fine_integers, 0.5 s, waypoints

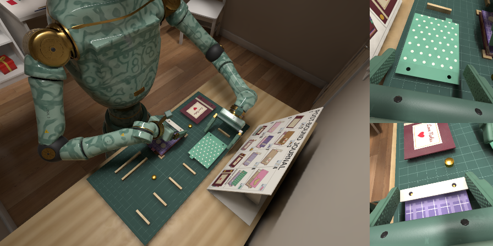R 361 10 49, 0 81 -58, 100 0 1, 104. L 535 93 45, 1 -84 -55, -100 -1 0, 110. Base. Camera 693 -396 780, -34 49 -80, 74 66 9
36053,1020,4924,-16472,-16546,-8575,10355,53454,9274,4526,16304,-16189,8826,11000,0,0,0

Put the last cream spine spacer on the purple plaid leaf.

36027,975,4130,-16573,-16615,-8511,9548,53444,9231,3372,16439,-16145,8903,11000,23,28,-5
